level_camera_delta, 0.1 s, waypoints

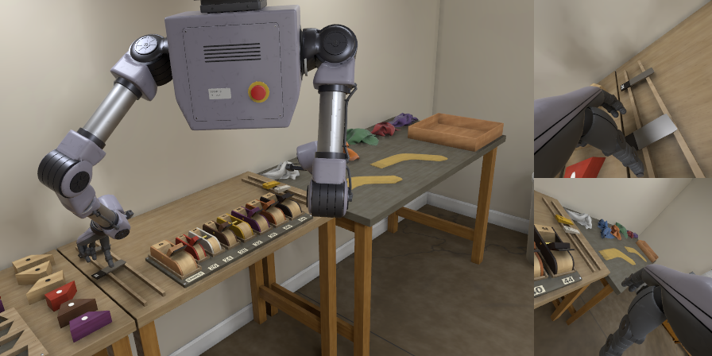R 154 677 1446, 13 99 6, 42 -11 90, 96, tips 15 -12 123, 26 105 124, 5 106 125, -16 106 122, -40 102 103. L -582 791 1295, 0 100 -9, 84 -5 -54, 82, tips 15 4 125, 24 -91 126, 5 -96 125, -11 -40 66, -27 -37 59. Base. Camera 1698, -2 39 92, 100 6 0

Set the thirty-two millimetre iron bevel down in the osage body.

R500500499t500500500 L483484491482516509480t500492500i499513500m500514500r500500500l500500499 B501500499
